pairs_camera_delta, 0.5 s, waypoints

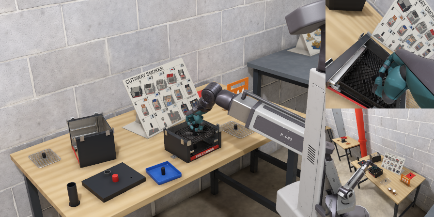R 142 99 1849, 11 93 36, -59 -23 77, 0, tips 17 34 104, 19 60 104, 7 33 70, -8 29 64, -17 31 56. Base. Camera 959, -6 -91 -41

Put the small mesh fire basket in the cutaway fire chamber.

position x=+0 y=+9 z=+4 thumb thumb_x=+0 thumb_y=+7 thumb_z=-5 index index_x=+2 index_y=-9 index_z=-6 middle middle_x=+0 middle_y=+0 middle_z=+0 ring ring_x=+0 ring_y=+0 ring_z=-1 little little_x=+1 little_y=+0 little_z=+0 | base forward=+0 left=-1 turn_left=+0.0
